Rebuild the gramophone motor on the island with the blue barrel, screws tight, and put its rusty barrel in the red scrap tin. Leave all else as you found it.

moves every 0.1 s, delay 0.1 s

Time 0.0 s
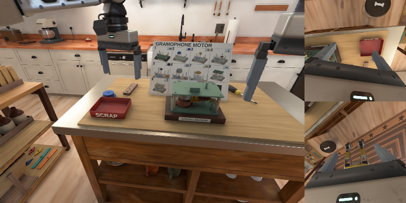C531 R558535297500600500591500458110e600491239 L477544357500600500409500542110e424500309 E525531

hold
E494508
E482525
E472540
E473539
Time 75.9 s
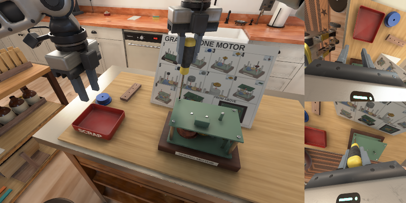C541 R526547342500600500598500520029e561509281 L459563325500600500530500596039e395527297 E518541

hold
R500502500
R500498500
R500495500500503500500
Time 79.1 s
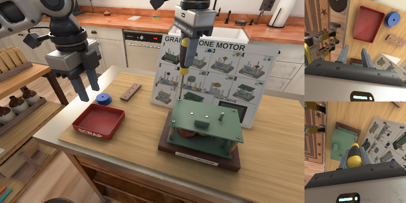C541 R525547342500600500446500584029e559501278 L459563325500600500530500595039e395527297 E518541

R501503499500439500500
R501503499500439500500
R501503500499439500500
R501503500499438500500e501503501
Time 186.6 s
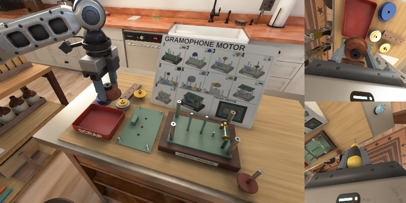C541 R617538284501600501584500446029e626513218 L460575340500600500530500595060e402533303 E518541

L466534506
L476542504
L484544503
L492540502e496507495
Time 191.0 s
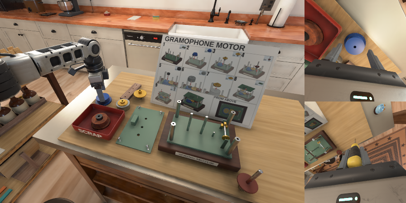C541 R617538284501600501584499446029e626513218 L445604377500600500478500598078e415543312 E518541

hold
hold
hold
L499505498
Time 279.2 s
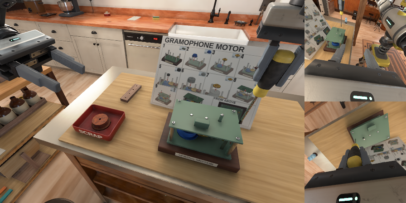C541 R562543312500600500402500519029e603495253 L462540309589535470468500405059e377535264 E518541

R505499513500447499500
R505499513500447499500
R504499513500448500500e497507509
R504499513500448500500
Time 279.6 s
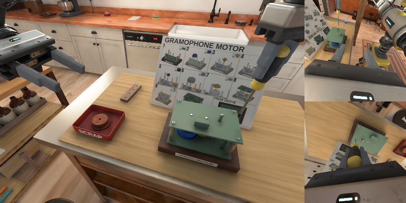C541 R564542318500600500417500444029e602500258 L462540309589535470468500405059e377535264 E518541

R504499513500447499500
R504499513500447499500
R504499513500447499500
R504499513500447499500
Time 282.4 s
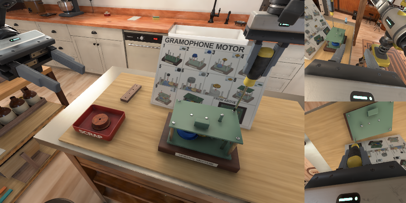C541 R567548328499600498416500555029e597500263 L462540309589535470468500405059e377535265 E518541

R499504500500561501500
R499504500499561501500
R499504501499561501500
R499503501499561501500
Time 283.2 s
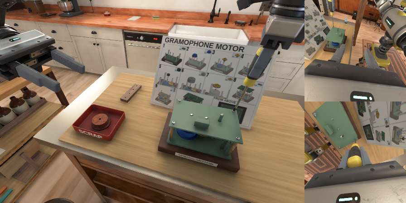C541 R567548328499600502567499575029e593492260 L462539309589535470468500405059e377535265 E518541

R499494500499478500500
R499496500500453500500
R500499500500442500500
R501500500500441500500
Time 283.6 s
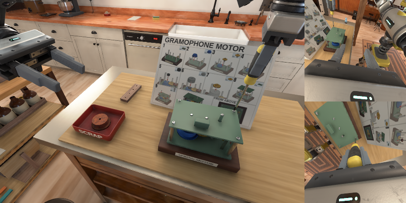C541 R567546328498600501531500595029e595495261 L462539309589535470468500405059e377535265 E518541

R501500500500441500500
R500500499500440500500
R500500499500440500500
R500500500500440500500e501505503
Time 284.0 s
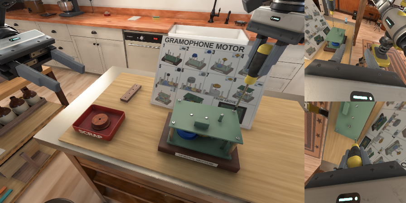C541 R567547328498600498437500577029e596499263 L462539309589535470468500405059e377535264 E518541

R500500500500440500500
R500500500500440500500
R501500500500440500500
R501500500500440500500
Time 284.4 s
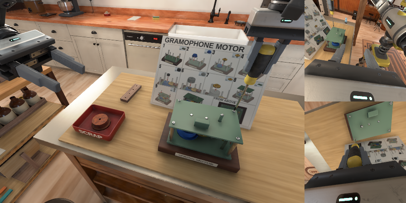C541 R567547328500600497401500510029e597502264 L462540309589535470468500405059e377535264 E518541

R500500500500439500500
R500500500500439500500
R500500500500440500500e502503500
R500500500500440500500
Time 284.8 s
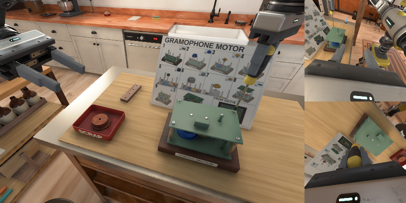C541 R567547328502600498430500429029e598505265 L462540309589535470468500405059e377535264 E518541

R500500500500440500500
R500500500499440500500
R500500501499440500500
R500500501500440500500
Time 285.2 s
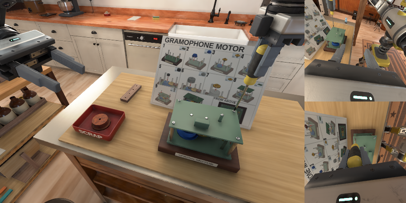C541 R567547328503600500523500403029e599507266 L462540309589535470468500405059e377535264 E518541

R500500500500440500500e504503499
R500501500500444500500
R500504500500464500500
R500507500500491500500
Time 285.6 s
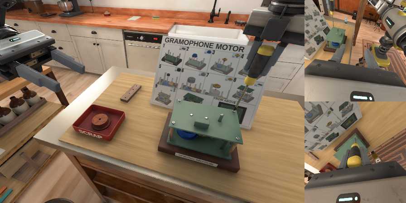C541 R568548328502600502583500444029e600509265 L462540309589535470468500405059e377535264 E518541

R500505500500523500500
R500504500500547500500
R500504500500558500500
R500504500500561500500
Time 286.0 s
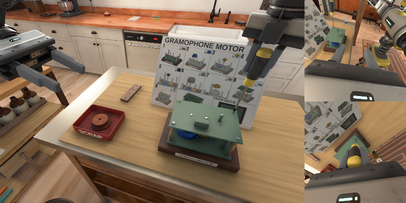C541 R568548328503600502551500414029e600509266 L462540309589535470468500405059e377535265 E518541

R500504500500562501500e497493500
R500504500499561501500
R500504500499561500500
R499504500499561500500
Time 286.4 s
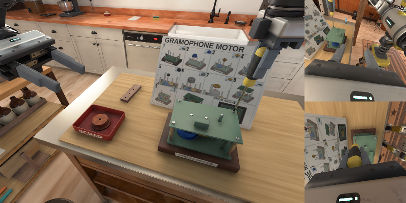C541 R568548328503600499465500406029e598506265 L462540309589535470468500405059e377535265 E518541

R500504499500561500500
R500504499500561500500
R500504500500562501500e498493498
R500504500499562501500
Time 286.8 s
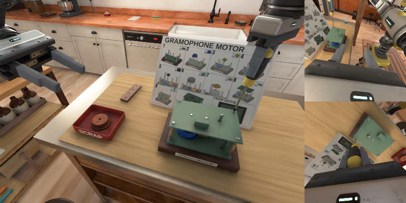C541 R568548328501600498402500480029e598503265 L462540309589535470468500405059e377535265 E518541

R499504500499561500500
R499504500499561500500
R499504500499561500500
R499504500500561501500
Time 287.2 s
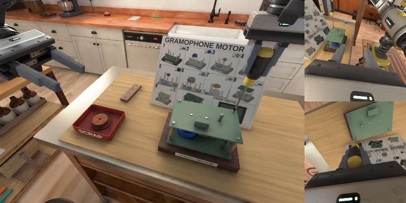C541 R567548328499600498416500555029e597501264 L462539309589535470468500405059e377535265 E518541

R499504500500561501500e499490495
R499504500499561501500
R499504501499561501500
R499503501499561501500
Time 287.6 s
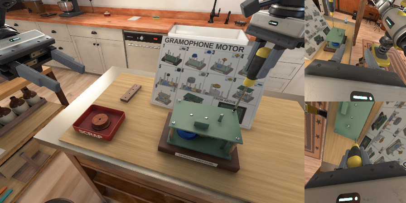C541 R567548328498600500490500600029e596497262 L462540309589535470468500405059e377535265 E518541

R499504500500561501500
R499504500500557500500
R499504500500537500500
hold
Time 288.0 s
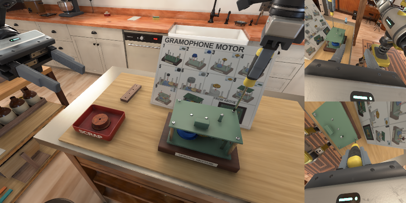C541 R567548328499600502567499575029e594493260 L462540309589535470468500405059e377535265 E518541

R500503501499503501500
hold
hold
R499499500
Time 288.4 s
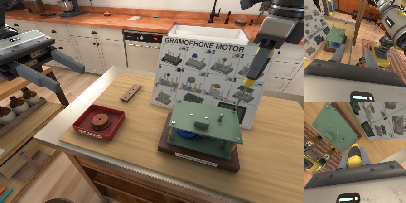C541 R567548328499600502571500571029e594493260 L462540309589535470468500405059e377535265 E518541

R499495500500496501500
R500494499500475501500
R500496499500453500500
R500500500500443500500e503508504
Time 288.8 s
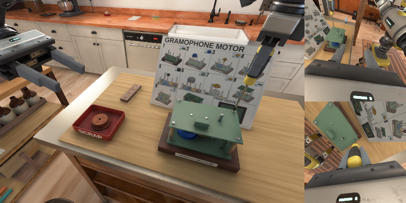C541 R567547328498600501541500591029e595495261 L462539309589535470468500405059e377535265 E518541

R500500500500441500500
R500500500500440500500
R500500500500440500500
R500501499500440500500
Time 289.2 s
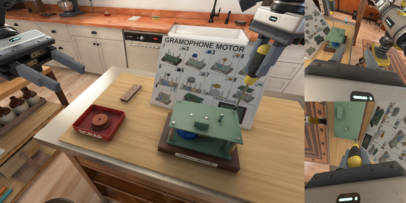C541 R567547328497600499466500594029e596499263 L462539309589535470468500405059e377535264 E518541

R500500499500440500500
R500500500500439500500
R500500500500439500500e500504503
R501500500500440500500
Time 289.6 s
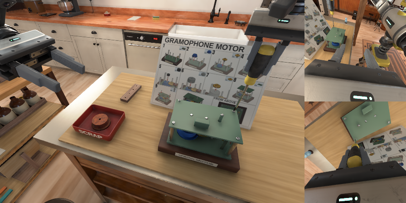C541 R567547328499600497405500532029e597502264 L462540309589535470468500405059e377535264 E518541

R501500500501440500500
R500500500500440500500
R500500500500440500500
R500500501500440500500
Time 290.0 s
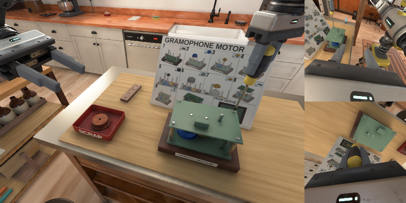C541 R567547328502600498422500437029e597505265 L462540309589535470468500405059e377535264 E518541

R501500500500440500500
R500500500500440500500e502503500
R500500500500440500500
R500499500500440500500
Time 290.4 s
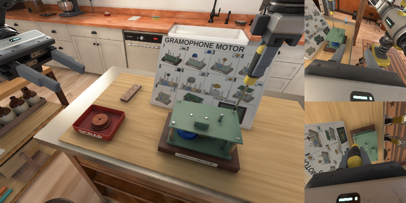C541 R567547328503600500501500400029e599507265 L462539309589535470468500405059e377535264 E518541

R500500500500440500500
R500500501500440500500
R500501501500444499500
R500504500500464499500
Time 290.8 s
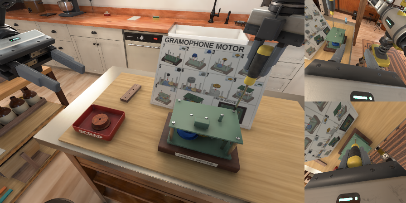C541 R568547328502600502570500429029e600510266 L462539309589535470468500405059e377535264 E518541

R500508499499491500500
R500506500500523500500e500497499
R500505500500547500500e498494499
R500504500499558500500e497495500
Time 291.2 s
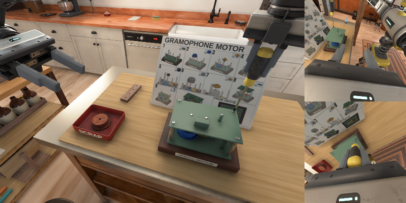C541 R568548328502600502568500427029e600509266 L462540309589535470468500405059e377535265 E518541

R500504500499561501500e497496500
R500504500500561501500
R499504499500561500500
R499504500499561500500
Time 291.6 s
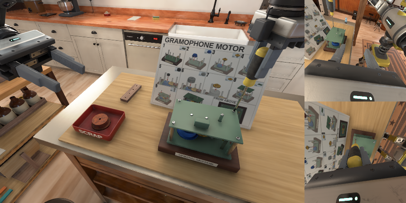C541 R568548328503600500487501401029e599507266 L462539309589535470468500405059e377535265 E518541

R500504500499561501500
R500504499500562501500
R499504499500562500500e499494498
R499504500499561500500e498493498
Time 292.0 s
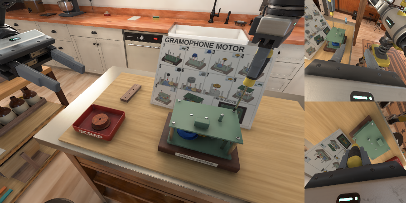C541 R567548328502600498409501459029e598505265 L462539309589535470468500405059e377535265 E518541

R499504500499561501500e498494498
R499504500499561501500
R499504500500561501500
R499504500499561500500
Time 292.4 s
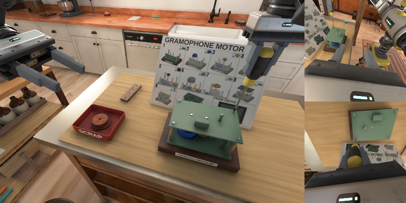C541 R567548328499600498406500535029e597502264 L462539309589535470468500405059e377535265 E518541

R499504500499561501500
R499504500499561501500
R499504500500561501500e498490496
R499504500500561501500
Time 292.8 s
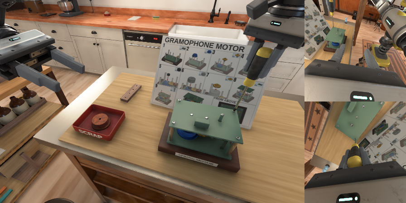C541 R567548328498600500479499598029e597498262 L462539309589535470468500405059e377535265 E518541

R499504501499562501500
R500504501499562501500
R500503501499557501500
R499499500500536500500
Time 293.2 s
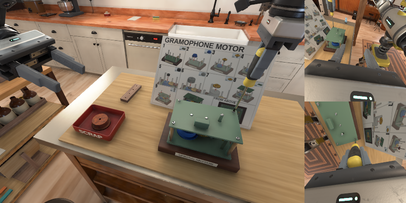C541 R567549328498600502554500584029e595494260 L462540309589535470468500405059e377535265 E518541

R499495500500510500500
R499494500500478500500
R500496500500453501500
R501500500499442500500
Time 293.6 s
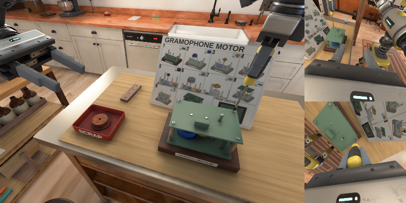C541 R567547328498600501541500591029e596495261 L462539309589535470468500405059e377535265 E518541

R501500500500441500500e502507504
R499500500500440500500
R499500499500440500500
R500500499500440500500
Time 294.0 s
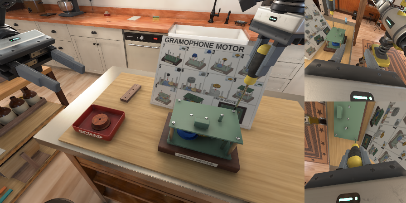C541 R567547328497600499465500594029e596499263 L462539309589535470468500405059e377535264 E518541

R501500500500440500500
R501500500500440500500
R500500500501440500500
R500500500501440500500
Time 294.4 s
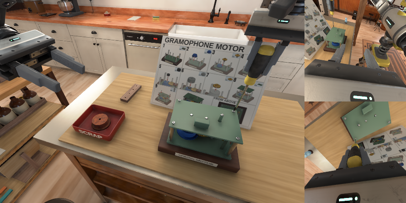C541 R567547328499600497402500521029e597503264 L462539309589535470468500405059e377535264 E518541

R500500500500440500500e500504502
R500500500499440500500
R500500500500439500500
R500500500500439500500
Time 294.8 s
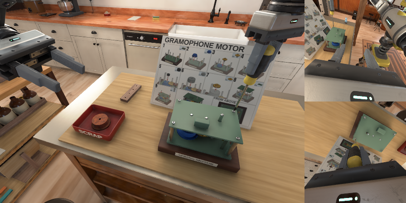C541 R567547328501600498416500446029e598505265 L462539309589535470468500405059e377535264 E518541

R501500500500440500500
R500500500500440500500
R500500500500440500500e503503499
R500500500500440500500
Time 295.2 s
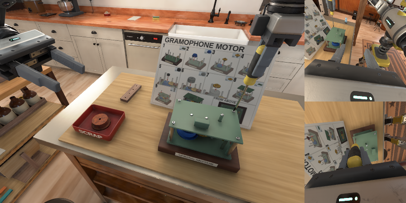C541 R567547328503600500490500401029e599507266 L462539309589535470468500405059e377535264 E518541

R500500501500440500500
R500500501500440500500
R500500500500444500500
R500500500500464500500
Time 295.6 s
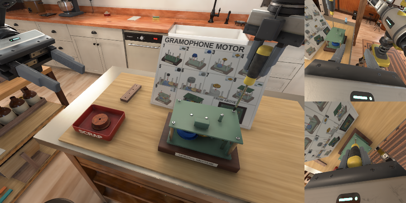C541 R567547328501600502577500436029e600510266 L462539309589535470468500405059e377535264 E518541

R500500500
hold
hold
R500504500
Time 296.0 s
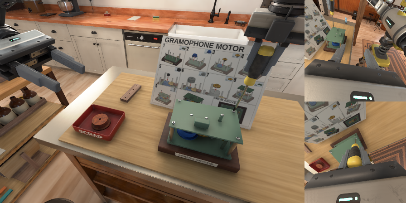C541 R567547328501600502584500445029e600510266 L462539309589535470468500405059e377535264 E518541

R500507500500504500500
R500506500500524500500
R500504500500547500500e498495500
R500504500499558500500e497493499
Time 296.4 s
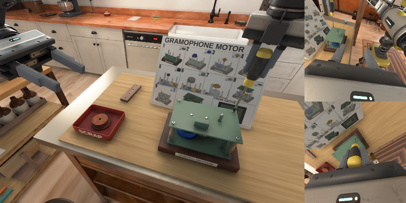C541 R568549328503600502551500414029e600510266 L462540309589535470468500405059e377535265 E518541

R500504500500560501500e497494500
R500504499500561500500
R500504500500561500500
R500504500499561501500
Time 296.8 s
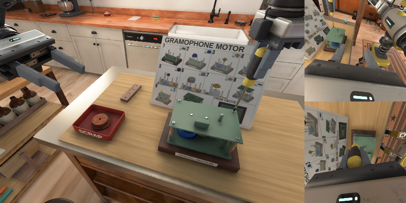C541 R568548328503600500476501403029e599507266 L462539309589535470468500405059e377535265 E518541

R500504500499561501500
R499504499500561500500
R499504499500561500500e499494498
R499504500500561501500e499493498
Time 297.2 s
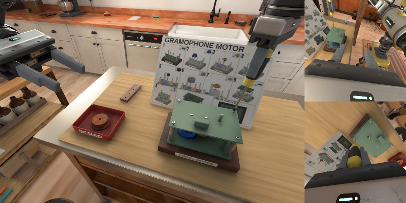C541 R568549328502600498409501459029e598505265 L462539309589535470468500405059e377535265 E518541

R499504500499561501500e499494498
R499504500499560501500
R499504500499560501500
R499504500500561501500
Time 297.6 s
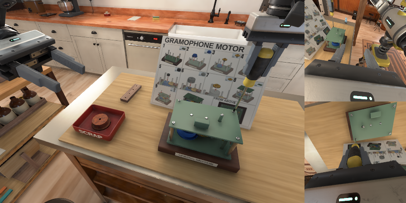C541 R567549328499600498411500545029e598502264 L462540309589535470468500405059e377535265 E518541

R499504500500561501500
R499504501499561501500
R499504501499561501500e497491496
R499504501500561501500
